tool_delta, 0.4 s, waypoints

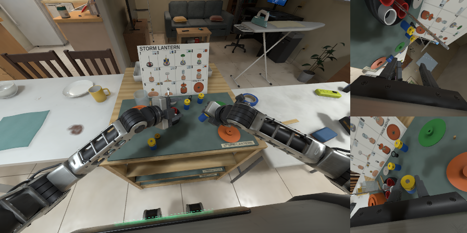R 148 409 350, -18 72 67, 83 48 -29, 32. L 18 359 340, 67 39 64, -6 -82 57, 59. Base. Head -6 51. Camera 1326, 0 78 63, 100 0 0

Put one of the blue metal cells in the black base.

R504479496515485528490 L500500500 B500500500
